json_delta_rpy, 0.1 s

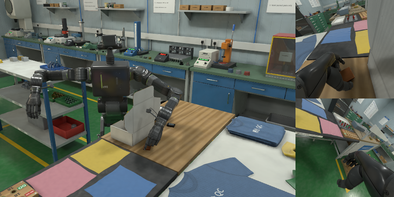R 374 -457 976, 9 0 -100, 100 5 9, 58, tips 15 10 124, 21 83 126, 4 83 125, -13 84 121, -27 86 109. L 573 241 847, -11 -37 -92, -95 32 -1, 44, tips 15 -6 124, 15 -87 125, 6 -44 74, -10 -41 66, -21 -39 59. Base. Camera 1871 147 1659, -93 7 -36, 7 100 1

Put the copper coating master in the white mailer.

{"left": {"position": {"x": -0.3, "y": -0.2, "z": -2.5}, "rotation": {"roll": -0.3, "pitch": -0.1, "yaw": 0.5}}}
